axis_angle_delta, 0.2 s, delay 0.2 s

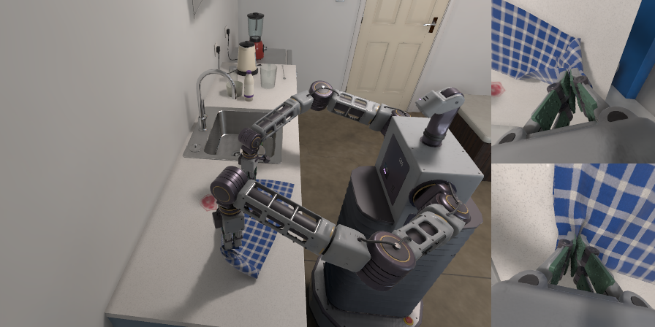R 662 -75 930, -1 0 -100, 21 98 0, 4. L 669 380 1101, -1 1 -100, -41 91 1, 4. Camera 566 908 1844, 9 -77 -64, -99 -11 0

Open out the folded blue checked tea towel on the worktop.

right position: -1.6 -0.3 3.7; rotation: -0.06 0.08 0.99 2.8; gripper: 0.6
left position: -1.7 0.4 0.9; rotation: -0.19 -0.04 0.98 1.2; gripper: 0.0
